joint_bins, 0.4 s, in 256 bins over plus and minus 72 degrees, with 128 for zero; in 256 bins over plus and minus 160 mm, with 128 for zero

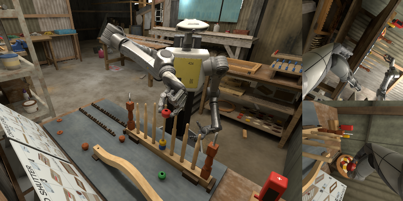R joints 114 53 -105 109 39 -42 28, 752 -48 1080, 77 -30 -56, 36 93 0, 16, tips 15 28 134, 17 71 135, 7 48 68, -11 46 60. L joints -40 10 -5 101 143 -62 17, 258 138 635, 31 -56 77, -84 22 50, 104, tips 9 10 133, 25 -112 135, 6 -113 135, -11 -113 131. Torso joints 571. Base. Camera 1235 -13 1395, -86 -17 -49, -20 98 2

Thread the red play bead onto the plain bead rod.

127 127 128 126 128 129 127 2 127 128 127 128 128 128 128 128 128 128 128 128 129 128 128 128 128 129 128 255 128 128 128 128 128 128 128 128 128 128 128 128 128 62 118 128
